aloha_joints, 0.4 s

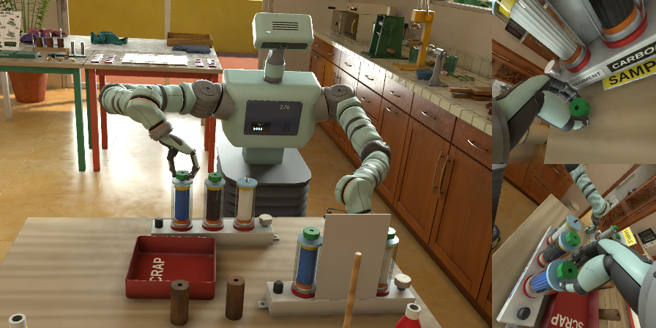R joints 72 85 -44 93 149 -89 -22, 519 -307 995, 0 0 -100, 29 96 0, 26, tips 13 19 104, 21 58 105, 5 56 105. L joints 82 26 -52 51 59 -91 96, 728 150 824, 0 0 -100, -88 -47 0, 27, tips 12 -17 104, 20 -57 106, 5 -57 105. Torso joints 173. Base. Camera 1754 -337 1518, -92 14 -37, 13 99 7
[1.424, 0.453, -0.914, 0.888, 1.021, -1.581, 1.668, 0.34, 0.012, -0.017, 0.104, 0.020, -0.057, 0.106, 0.005, -0.057, 0.105, 1.252, 1.492, -0.775, 1.630, 2.597, -1.553, -0.381, 0.32, 0.013, 0.019, 0.104, 0.021, 0.058, 0.105, 0.005, 0.056, 0.105, 0.173, 0.000, 0.000, 0.000]

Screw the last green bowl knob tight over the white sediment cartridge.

[1.438, 0.479, -0.853, 1.153, 1.137, -1.860, 1.802, 0.15, 0.014, -0.039, 0.099, 0.018, -0.045, 0.102, 0.005, -0.048, 0.102, 1.250, 1.491, -0.775, 1.629, 2.595, -1.550, -0.384, 0.14, 0.016, 0.043, 0.097, 0.019, 0.047, 0.102, 0.005, 0.045, 0.100, 0.173, 0.000, 0.000, 0.000]
